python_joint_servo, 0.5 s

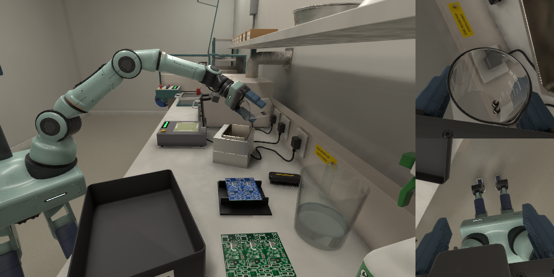R joints -56 24 -12 52 -16 112 38, 297 7 350, 0 0 -100, 0 -100 0, 94. L joints 48 25 -13 60 66 46 -16, 417 685 178, 85 18 -50, -53 27 -80, 74. Torso joints 282. Camera 800 53 375, -65 65 -39, 71 71 0
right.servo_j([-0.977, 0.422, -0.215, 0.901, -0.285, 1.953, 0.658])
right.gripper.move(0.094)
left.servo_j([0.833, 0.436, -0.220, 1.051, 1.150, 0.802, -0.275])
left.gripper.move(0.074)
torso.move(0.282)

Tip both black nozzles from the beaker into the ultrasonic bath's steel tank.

right.servo_j([-0.977, 0.421, -0.215, 0.902, -0.285, 1.953, 0.658])
left.servo_j([0.832, 0.404, -0.194, 1.093, 1.129, 0.778, -0.526])
left.gripper.move(0.064)
